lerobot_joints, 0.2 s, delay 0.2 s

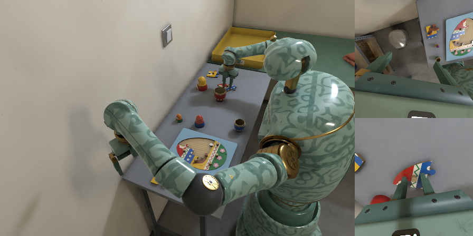R joints 94 80 -92 97 -122 92 91, 473 -489 28, 1 -1 -100, -98 20 -1, 34. L joints 151 57 -119 86 -113 129 130, 520 397 309, 1 -1 -100, -48 -88 1, 110. Torso joints 199. Base. Camera 150 748 939, 36 -63 -68, -90 -43 -8
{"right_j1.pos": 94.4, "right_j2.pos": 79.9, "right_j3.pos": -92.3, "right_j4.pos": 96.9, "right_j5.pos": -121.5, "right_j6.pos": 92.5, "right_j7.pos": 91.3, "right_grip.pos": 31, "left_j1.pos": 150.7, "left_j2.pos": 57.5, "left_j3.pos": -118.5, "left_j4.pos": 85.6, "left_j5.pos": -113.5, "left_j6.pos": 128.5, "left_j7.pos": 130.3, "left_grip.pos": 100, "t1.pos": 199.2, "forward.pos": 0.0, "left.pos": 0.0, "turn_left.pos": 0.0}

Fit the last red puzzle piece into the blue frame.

{"right_j1.pos": 94.4, "right_j2.pos": 80.0, "right_j3.pos": -92.2, "right_j4.pos": 97.0, "right_j5.pos": -121.6, "right_j6.pos": 92.6, "right_j7.pos": 91.2, "right_grip.pos": 0, "left_j1.pos": 150.7, "left_j2.pos": 57.5, "left_j3.pos": -118.5, "left_j4.pos": 85.6, "left_j5.pos": -113.5, "left_j6.pos": 128.5, "left_j7.pos": 130.3, "left_grip.pos": 100, "t1.pos": 199.2, "forward.pos": 0.0, "left.pos": -0.1, "turn_left.pos": 0.0}
